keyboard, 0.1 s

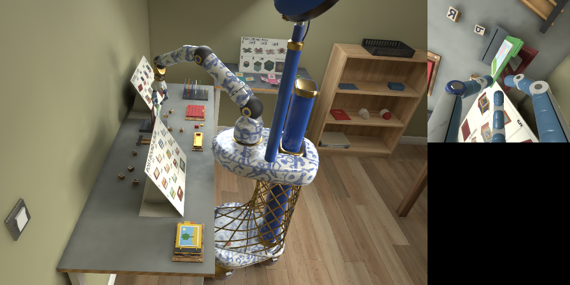R -273 896 1612, -9 100 -1, -100 -9 0, 22, tips 0 -19 146, 16 10 146, -17 9 146. Base. Camera 1060, 4 59 81, 100 -7 0

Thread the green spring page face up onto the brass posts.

-
